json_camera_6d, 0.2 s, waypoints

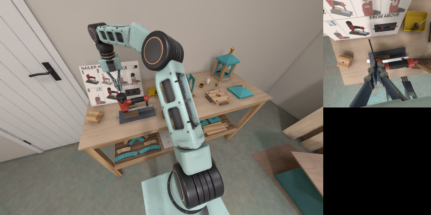R -260 -123 659, 0 69 73, 92 -28 27, 3. Base. Camera 618, 0 -69 -72
{"arm": {"position": [-0.260, -0.123, 0.659], "rotation": [-0.393, -0.667, 0.634, 0.920, -0.285, 0.270], "gripper": 0.003}, "base": [0.000, 0.000, 0.000]}

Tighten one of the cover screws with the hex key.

{"arm": {"position": [-0.262, -0.122, 0.661], "rotation": [-0.390, -0.666, 0.636, 0.921, -0.284, 0.268], "gripper": 0.000}, "base": [0.000, 0.000, 0.000]}
